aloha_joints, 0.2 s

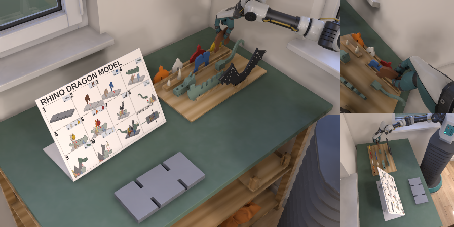R joints 14 63 84 47 -65 24, 467 -630 183, 0 -1 -100, 89 -46 1, 5, tips 15 36 125, 23 56 126, 7 55 125, -10 41 62, -22 40 57. Torso joints 377. Base. Camera 479 863 1152, 9 -71 -70, -99 -16 3
[0.237, 1.099, 1.473, 0.815, -1.142, 0.419, 0.05, 0.015, 0.036, 0.125, 0.023, 0.056, 0.126, 0.007, 0.055, 0.125, -0.010, 0.041, 0.062, -0.022, 0.040, 0.057, 0.377, 0.000, 0.000, 0.000]

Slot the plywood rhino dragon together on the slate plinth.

[0.175, 1.139, 1.640, 0.886, -1.163, 0.438, 0.00, 0.015, 0.039, 0.124, 0.024, 0.055, 0.126, 0.007, 0.054, 0.125, -0.010, 0.041, 0.062, -0.021, 0.040, 0.057, 0.377, 0.000, 0.000, 0.001]
